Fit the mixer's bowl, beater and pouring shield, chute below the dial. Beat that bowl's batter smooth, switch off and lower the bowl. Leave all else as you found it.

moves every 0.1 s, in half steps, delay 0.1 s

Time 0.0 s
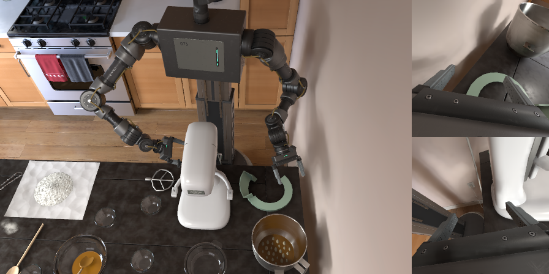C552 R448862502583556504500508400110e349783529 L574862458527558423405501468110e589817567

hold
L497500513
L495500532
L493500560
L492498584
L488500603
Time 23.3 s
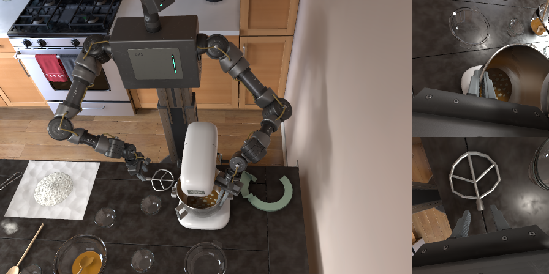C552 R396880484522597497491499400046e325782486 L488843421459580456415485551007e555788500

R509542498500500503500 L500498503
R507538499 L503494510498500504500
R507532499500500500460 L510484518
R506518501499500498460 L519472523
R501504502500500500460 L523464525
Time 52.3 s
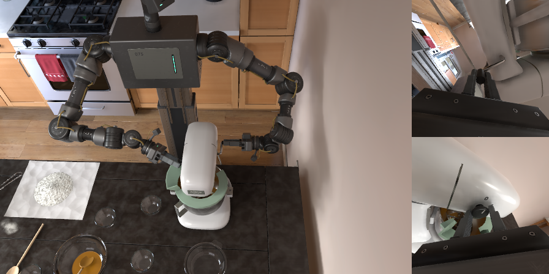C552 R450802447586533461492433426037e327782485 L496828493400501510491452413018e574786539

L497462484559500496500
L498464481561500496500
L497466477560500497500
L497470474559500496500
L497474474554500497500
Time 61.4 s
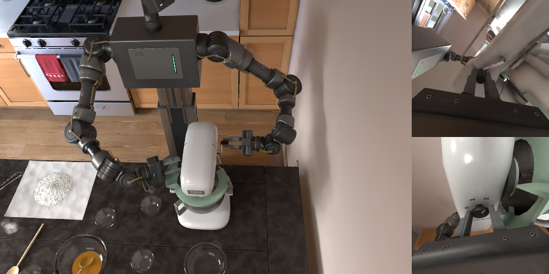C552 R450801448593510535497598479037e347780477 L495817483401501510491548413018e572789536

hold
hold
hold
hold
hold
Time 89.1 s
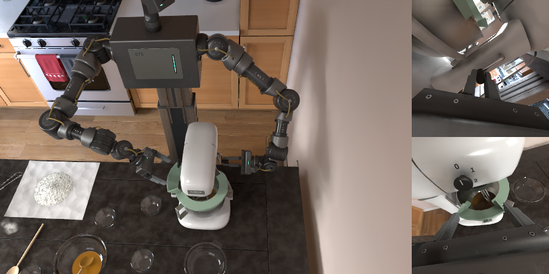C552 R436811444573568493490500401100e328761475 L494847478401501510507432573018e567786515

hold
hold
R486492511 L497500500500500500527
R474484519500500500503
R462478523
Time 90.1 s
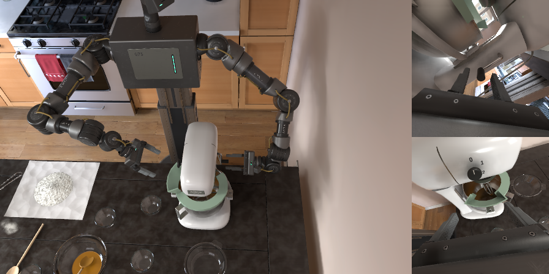C552 R423804452573568492490500401105e315757481 L500846477401500510508433574048e567784513

R458474527 L561484515
R458476527 L560474529500500500534
R463478525 L557464538
R471482521 L557462541500500500526
R482490512 L548466536
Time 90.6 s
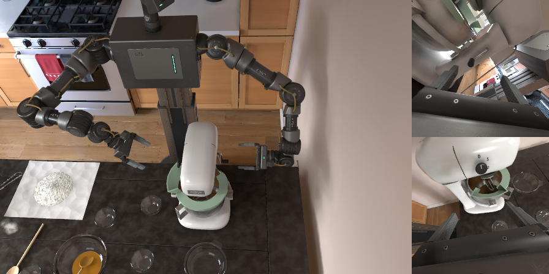C552 R413798459573568492490499401108e305754487 L517839485400500510507433574110e574775517

R493496504 L536476528
L520488515
hold
L500498500
hold
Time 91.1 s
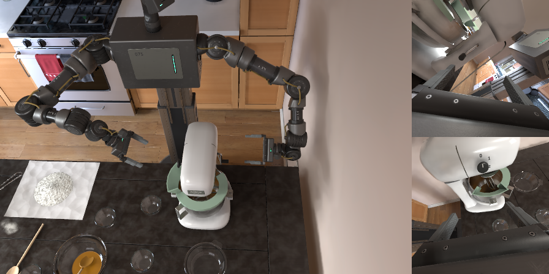C552 R412798459573568492490500401108e304753487 L520836487401500510508433574110e577771520

hold
L500500500
hold
hold
hold
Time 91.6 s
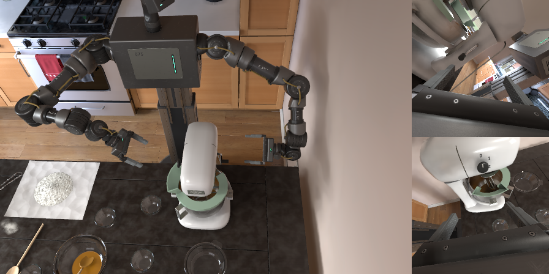C552 R412798459573568492490500401108e304753487 L520836487401500510508433574110e577771520

hold
hold
hold
hold
hold
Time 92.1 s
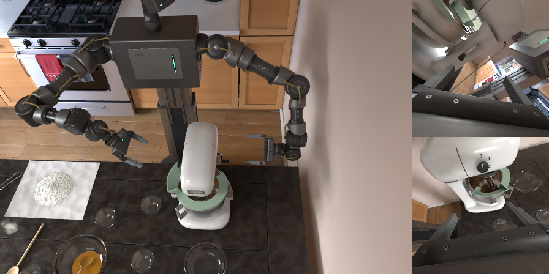C552 R412798459573568492490500401108e304753487 L520836487401500510508433574110e577771520

hold
hold
hold
hold
hold
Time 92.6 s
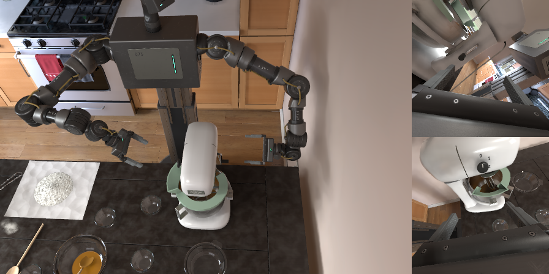C552 R412798459573568492490500401108e304753487 L520836487401500510508433574110e577771520

done
